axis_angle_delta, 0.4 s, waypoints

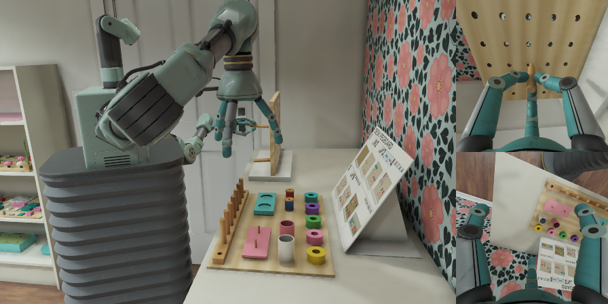R 304 -409 351, 0 0 -100, 57 82 0, 142, tips 0 -82 147, 71 41 147, -71 41 147. L 606 503 193, 90 -44 -7, -28 -43 -86, 11, tips 0 13 146, 13 -7 146, -11 -6 146. Base. Camera 119 -1125 530, 20 94 -26, 97 -22 -5

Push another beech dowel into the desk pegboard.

right position: 0.0 0.0 0.0; thumb: 0.0 0.0 0.0; index: 0.0 0.0 0.0
left position: 2.0 0.3 0.1; rotation: -0.52 -0.78 0.34 4.1; gripper: 0.0; thumb: 0.0 -0.6 -0.3; index: -1.0 0.5 -0.5; middle: 0.9 0.4 -0.5
base: 0.0 0.0 0.0
